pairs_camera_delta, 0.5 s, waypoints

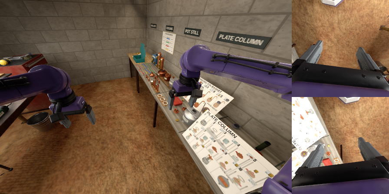R 162 37 454, 0 78 63, -99 10 -13, 94. L -283 110 424, 0 78 63, -99 10 -13, 94. Base. Head -9 39. Camera 791, 0 -78 -63

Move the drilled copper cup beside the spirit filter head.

R: position x=+2 y=+0 z=+0 rotation rx=+0.0 ry=+0.0 rz=+0.1 | L: position x=+2 y=+0 z=+0 rotation rx=+0.0 ry=-0.1 rz=+0.1 | base forward=+97 left=-15 turn_left=-18.2
